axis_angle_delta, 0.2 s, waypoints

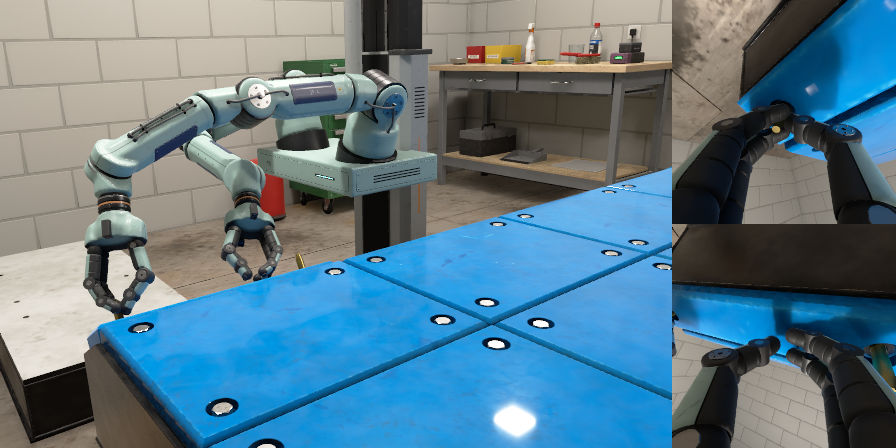R 575 414 37, 36 75 -56, -93 29 -22, 6, tips 0 -16 177, 15 11 175, -15 14 178. L 859 423 45, 21 49 -84, -80 59 15, 0, tips 0 9 174, 15 -1 173, -15 -3 175. Camera 1142 1491 483, -57 -78 -28, -80 60 -3

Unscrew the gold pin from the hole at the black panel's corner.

right position: -0.5 0.7 -1.3; rotation: 0.53 0.77 0.35 1.0; gripper: 3.1; thumb: 0.0 0.0 0.0; index: 0.0 5.0 0.8; middle: 0.0 0.0 0.0
left position: 0.5 -0.4 -0.1; rotation: -0.22 -0.51 0.83 22.2; thumb: 0.0 -2.6 -1.5; index: 0.0 1.2 -0.7; middle: 0.0 1.4 -0.8
